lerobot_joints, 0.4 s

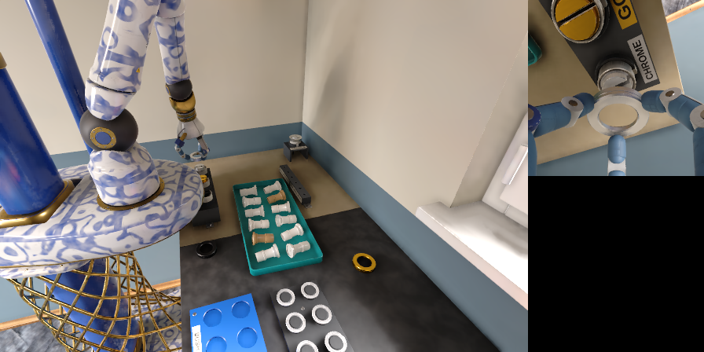R joints -4 23 61 147 -60 19 -15, 197 273 929, 4 20 -98, -68 72 11, 47, tips 0 -30 145, 29 17 145, -27 16 146. Torso joints 581. Base. Camera 330 -597 1354, 10 84 -53, 99 -13 -3
{"j1.pos": -4.4, "j2.pos": 22.7, "j3.pos": 60.7, "j4.pos": 146.8, "j5.pos": -59.7, "j6.pos": 19.1, "j7.pos": -15.2, "grip.pos": 33, "thumb_x.pos": 0.0, "thumb_y.pos": -29.9, "thumb_z.pos": 145.0, "index_x.pos": 28.9, "index_y.pos": 17.0, "index_z.pos": 145.3, "middle_x.pos": -26.6, "middle_y.pos": 16.3, "middle_z.pos": 145.9, "t1.pos": 581.5, "forward.pos": 0.0, "left.pos": 0.0, "turn_left.pos": 0.0}

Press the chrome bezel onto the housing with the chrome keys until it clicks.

{"j1.pos": -0.7, "j2.pos": 28.9, "j3.pos": 63.1, "j4.pos": 145.6, "j5.pos": -63.9, "j6.pos": 21.6, "j7.pos": -31.1, "grip.pos": 22, "thumb_x.pos": 1.0, "thumb_y.pos": 6.8, "thumb_z.pos": 125.5, "index_x.pos": -16.9, "index_y.pos": -13.8, "index_z.pos": 106.4, "middle_x.pos": 14.6, "middle_y.pos": -8.4, "middle_z.pos": 110.9, "t1.pos": 581.4, "forward.pos": 0.1, "left.pos": -0.1, "turn_left.pos": 0.0}
